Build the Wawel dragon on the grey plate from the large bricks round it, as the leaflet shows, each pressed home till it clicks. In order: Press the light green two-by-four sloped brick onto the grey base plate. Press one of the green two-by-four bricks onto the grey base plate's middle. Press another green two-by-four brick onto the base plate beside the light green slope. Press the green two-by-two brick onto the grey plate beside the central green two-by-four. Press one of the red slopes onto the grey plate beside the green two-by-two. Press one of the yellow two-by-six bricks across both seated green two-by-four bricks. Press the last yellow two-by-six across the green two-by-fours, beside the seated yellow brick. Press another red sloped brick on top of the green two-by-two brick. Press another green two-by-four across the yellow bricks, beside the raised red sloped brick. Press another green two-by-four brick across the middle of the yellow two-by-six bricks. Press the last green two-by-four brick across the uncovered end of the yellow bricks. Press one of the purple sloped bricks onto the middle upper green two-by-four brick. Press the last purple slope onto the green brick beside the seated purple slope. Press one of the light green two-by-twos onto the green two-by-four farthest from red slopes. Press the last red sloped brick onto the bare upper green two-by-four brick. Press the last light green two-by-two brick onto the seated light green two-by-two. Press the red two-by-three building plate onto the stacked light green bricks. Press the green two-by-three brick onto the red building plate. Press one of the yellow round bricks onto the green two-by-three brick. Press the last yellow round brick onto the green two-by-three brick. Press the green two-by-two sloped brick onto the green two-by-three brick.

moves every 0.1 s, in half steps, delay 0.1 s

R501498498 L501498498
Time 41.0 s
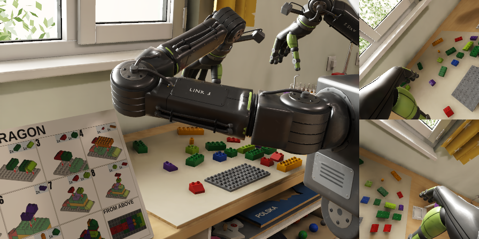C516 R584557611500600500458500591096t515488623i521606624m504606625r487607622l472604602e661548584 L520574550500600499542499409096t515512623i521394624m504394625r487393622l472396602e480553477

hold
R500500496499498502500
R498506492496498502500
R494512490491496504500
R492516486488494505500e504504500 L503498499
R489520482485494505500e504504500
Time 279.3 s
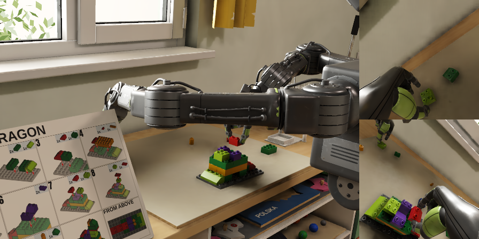C516 R547608575500600501434499575015t514526624i515568625m507545563r490543556l478542551e606555620 L451627577500600500575500433029t515484625i515423626m507456574r490460566l479461560e496565491

R504498502 L503496500
L504496502
Rt502510498
hold
hold
R507502502500504503500 L503512500500502500500t500495500i500506500
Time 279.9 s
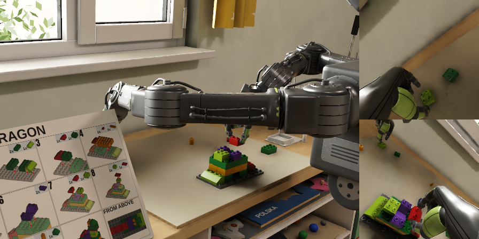C516 R547608576500600500434499575015t515526624i515568625m507545563r490543556l478542551e606555621 L451627577500600500575500433029t515484625i515423626m507456574r490460566l479461560e496565491

R510508505500508506500 L503528500500506500500
R508516503 L503530500t500495500i500506500
R504522502 L503522500t500495500i500506500
R502520499 L503510500t500495500i500506500
R500516497498500501500 Lt500495500i500506500
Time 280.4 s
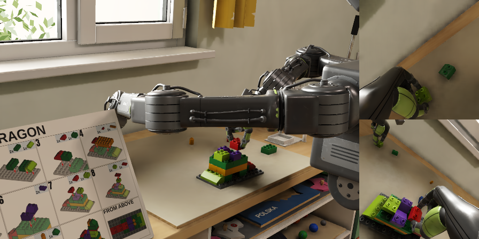C516 R548612576497600500436498577015t515526624i515568625m507545563r490543556l478542551e607558621 L451634578500600500573500431019t515477625i515431626m507456574r490460566l479461560e497568492

R502512499 L502498499t500499500i500502500
R503510500 Lt500495499i501506499m500500499l500500499
R503508500 Lt500491497i501510497m500500497r500500497l501500498
R502506499t502511498e496500495 Lt501488497i502513496l501500497
R502506499e496494498 L503498500m500500497r500500497
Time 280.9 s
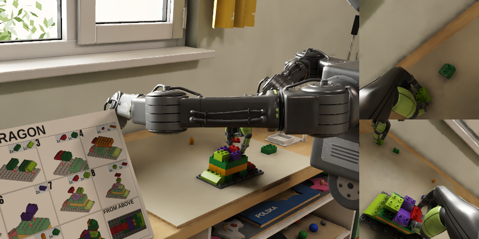C516 R548615576497600500436498577015t515526624i515568625m507545563r490543556l478542551e607560621 L451634577500600500573500431016t515476624i515434626m507456572r490460564l479461558e497568492

R503506500e499498498 Lt501487497m500500497r500500497l501500497
Re500504500 Lm500500497r500500497
R503502500 Lm500500497r500500497l501499498
Lm500500497r500500497l500500498
hold
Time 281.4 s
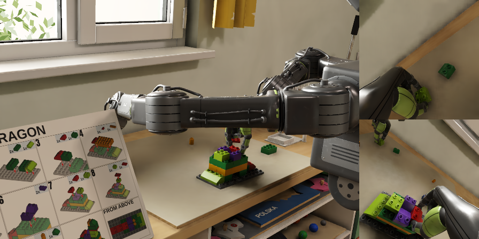C516 R547616576497600500436498577015t514526624i515568625m507545563r490543556l478542551e607559621 L451634577500600500573500431015t515476624i515434625m507456568r491460560l480461555e497568492

Lm500500497r499499498l500500498
hold
Rt503508498i501492498
R503502500t501503500i500497500 Lm500499498r500499499l500499499
R503498500t500499500i500501500
R503488500t500497500i500503500
